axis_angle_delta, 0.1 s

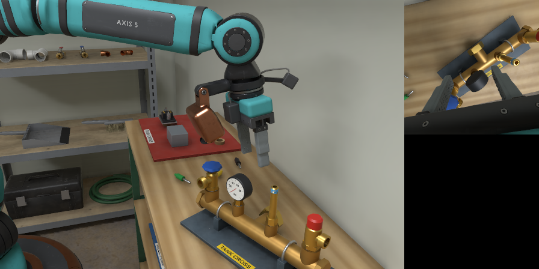R 749 -221 193, 16 -5 -99, 21 -97 9, 66. Camera 581 -829 494, 10 92 -39, 99 -11 0

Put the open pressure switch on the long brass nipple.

position: -1.2 6.2 0.1; rotation: -0.31 -0.43 0.85 26.0
